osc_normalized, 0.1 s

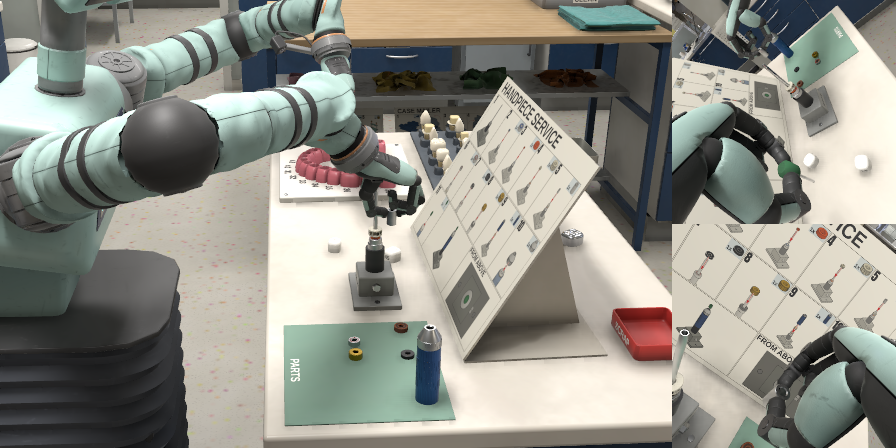R 511 -159 152, 2 21 -98, 100 0 2, 3, tips 14 27 90, 16 48 92, 5 37 56. L 455 129 185, 0 0 -100, -34 94 0, 4, tips 15 -27 90, 16 -48 92, 5 -38 54. Base. Camera 367 -1280 642, 6 91 -40, 100 -6 0

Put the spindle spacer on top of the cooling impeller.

[-0.014, 0.098, 0.083, 0.000, 0.000, 0.000, 0.99, 0.004, 0.006, 0.002, 0.000, 0.000, 0.000, 0.000, 0.000, 0.000, 0.000, 0.000, 0.000, 0.000, 0.000, 0.000, 1.00, 0.000, 0.000, 0.000, 0.000, 0.000, 0.000, 0.000, 0.000, 0.000, 0.000, 0.000, 0.000]
